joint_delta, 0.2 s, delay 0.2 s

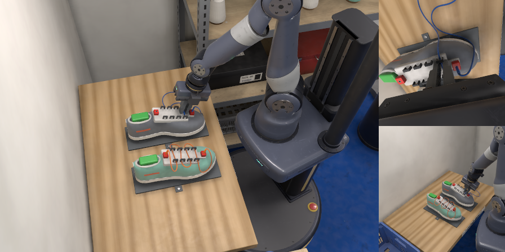R joints 41 16 126 19 23 49, 317 -183 107, 29 -8 -95, -92 27 -30, 8. Torso joints 540. Base. Camera 706 562 1239, -27 -49 -83, -88 48 0

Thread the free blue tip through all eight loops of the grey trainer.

R490498504495496514492 B500500500
